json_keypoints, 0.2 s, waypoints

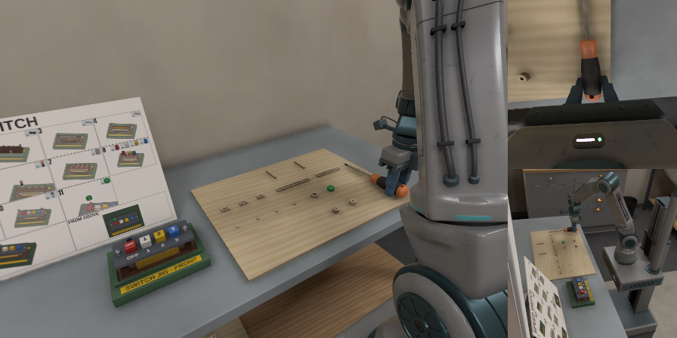R 345 -298 873, 0 0 -100, -2 -100 0, 33. Camera 14 280 1270, 77 -41 -49, -49 -87 -4
{"arm": {"points": [345.0, -298.8, 993.2, 345.4, -271.8, 873.3, 344.6, -325.1, 873.2]}}

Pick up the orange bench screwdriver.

{"arm": {"points": [345.0, -298.7, 993.0, 345.4, -272.4, 873.1, 344.7, -324.3, 872.9]}}
